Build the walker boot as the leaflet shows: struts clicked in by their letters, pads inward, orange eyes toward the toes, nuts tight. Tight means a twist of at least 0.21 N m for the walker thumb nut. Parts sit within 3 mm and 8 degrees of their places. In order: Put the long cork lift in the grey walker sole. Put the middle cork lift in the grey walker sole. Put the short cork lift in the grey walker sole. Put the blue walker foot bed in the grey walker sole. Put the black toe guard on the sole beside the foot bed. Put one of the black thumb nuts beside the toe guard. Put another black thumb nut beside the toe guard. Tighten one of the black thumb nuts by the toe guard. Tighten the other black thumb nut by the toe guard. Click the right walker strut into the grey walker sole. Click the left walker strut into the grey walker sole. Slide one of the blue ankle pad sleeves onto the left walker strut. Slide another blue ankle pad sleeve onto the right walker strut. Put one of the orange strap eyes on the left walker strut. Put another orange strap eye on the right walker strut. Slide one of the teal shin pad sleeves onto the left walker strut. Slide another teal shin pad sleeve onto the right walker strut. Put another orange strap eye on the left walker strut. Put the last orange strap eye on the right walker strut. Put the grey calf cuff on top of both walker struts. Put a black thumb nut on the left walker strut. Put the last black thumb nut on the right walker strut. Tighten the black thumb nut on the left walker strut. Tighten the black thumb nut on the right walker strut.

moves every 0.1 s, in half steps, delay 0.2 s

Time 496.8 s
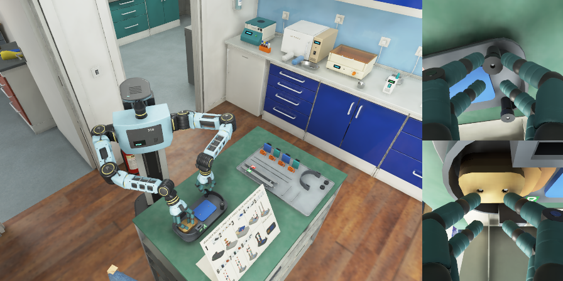C542 R467807435544581461566500575024t519480631i519520632m481520631r481480631e370763481 L489802487500600500581500559016t519516630i519484630m481485630r481516630e520743557

L498516500t500498501
Lt500499502i500500502m500500502r500500502
Rt501499501 Lt500496500i500498501m500503501r500497501
Ri500501501 Lt500495500m500505500r500495500
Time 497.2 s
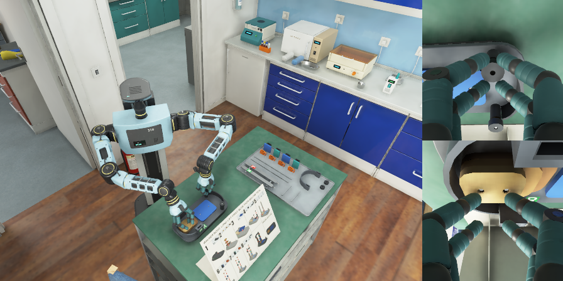C542 R467808435544581461566500575024t519480631i519521631m481520631r481480631e370763481 L489806487500600500571500570007t519512631i519489630m481489630r481512630e520744556

Lt500497500m500505500r500495500
Lt500501500m500505500r500495500
Lt500497499i500504499m500503499r500497499
Lt500493497i500510496m500508496r500492496
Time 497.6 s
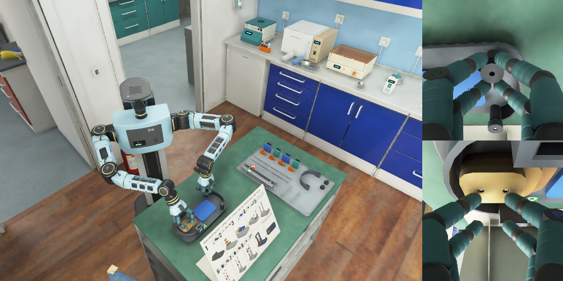C542 R467807435544581461566500575024t519480631i519520631m481520631r481480631e370763481 L490806487500600500571500570006t519509632i519487631m481491631r481508631e520744556

Rt501498500 Lt500491496i500513495m500511494r500490494
L498500500500526500500
L498500500500574500500t500493497r500490495e498498496
L498500500500618500500m500510495
